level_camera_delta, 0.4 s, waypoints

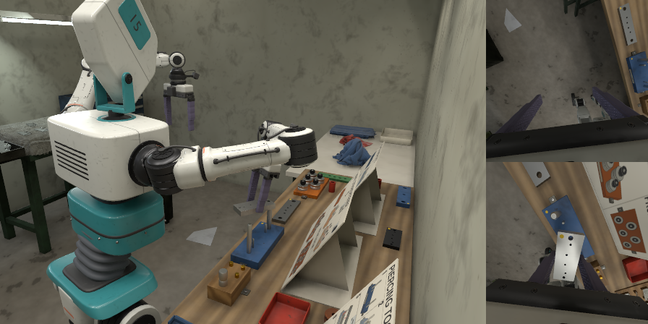R 51 522 1061, -18 98 -10, 46 0 -89, 56. L -254 331 1402, 0 100 0, 77 0 -64, 128. Base. Camera 687, 1 33 94, 100 -2 0

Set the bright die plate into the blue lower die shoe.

R518500501500438499490 L499499500500500500500 B500500500
